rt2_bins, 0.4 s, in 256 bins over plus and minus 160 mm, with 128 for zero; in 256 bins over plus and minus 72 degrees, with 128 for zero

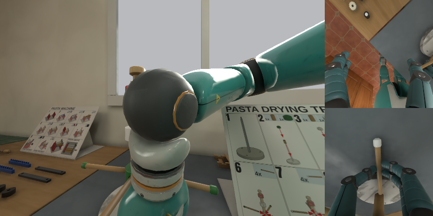R 326 -115 28, 18 -6 -98, 7 100 -5, 8, tips 0 -13 145, 12 12 146, -12 12 146. L 419 178 190, -1 -1 -100, 0 -100 1, 126, tips 0 75 145, 12 -74 147, -12 -74 147. Base. Head -31 0. Camera 186 -46 255, 86 -51 0, -51 -86 0

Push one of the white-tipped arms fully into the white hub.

0 124 129 145 127 130 125 255 128 128 128 128 128 128 128 128 128 128 128 128 128 128 128 0 128 128 128 128 128 128 128 128 128 128 128 128 128 128
